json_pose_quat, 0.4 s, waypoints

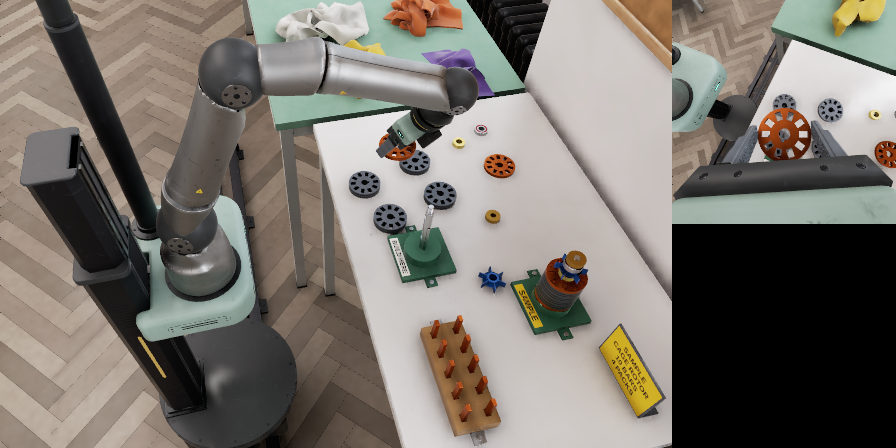R 481 56 211, -23 44 -87, 89 46 1, 75. Base. Camera 176 -701 976, 14 60 -79, 97 -23 0
{"arm": {"position": [0.481, 0.056, 0.211], "rotation": [0.219, -0.500, -0.827, -0.136], "gripper": 0.075}, "base": [0.000, 0.000, 0.000]}

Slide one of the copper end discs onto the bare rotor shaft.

{"arm": {"position": [0.506, -0.086, 0.204], "rotation": [0.215, -0.542, -0.800, -0.146], "gripper": 0.065}}
